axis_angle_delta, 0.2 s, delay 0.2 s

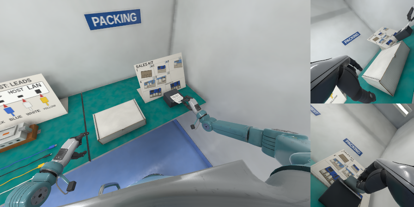R 540 -302 108, 82 27 -50, 48 15 87, 0, tips 15 41 124, 21 51 125, 4 53 124. L 356 287 137, 51 -13 -85, -82 21 -53, 51, tips 15 -2 124, 15 -92 126, 7 -44 74. Base. Head -12 50. Camera 115 -15 656, 62 -13 -77, -20 -98 0

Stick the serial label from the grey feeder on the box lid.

right position: -1.0 -0.3 5.0; rotation: 0.44 -0.78 0.45 0.2; thumb: 0.1 1.0 -0.4; index: -0.1 -0.9 -0.4; middle: 0.0 -0.3 -0.2
left position: 0.0 0.0 0.0; gripper: 5.1; thumb: 0.0 0.0 0.0; index: 0.0 0.0 0.0; middle: 0.0 0.0 0.0
base: 0.0 0.0 0.0
head: 0.1 0.0
